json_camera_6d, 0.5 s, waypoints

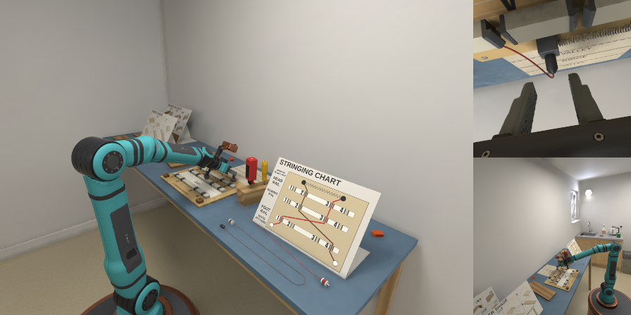R -25 79 1425, 62 36 70, -64 -28 72, 39. Base. Camera 662, 2 -93 -36
{"arm": {"position": [-0.025, 0.079, 1.425], "rotation": [-0.450, 0.891, -0.057, -0.641, -0.278, 0.716], "gripper": 0.039}, "base": [0.000, 0.000, 0.000]}

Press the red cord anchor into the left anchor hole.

{"arm": {"position": [0.017, -0.048, 1.269], "rotation": [-0.414, 0.792, -0.449, -0.778, -0.052, 0.626], "gripper": 0.039}, "base": [0.000, 0.000, 0.000]}
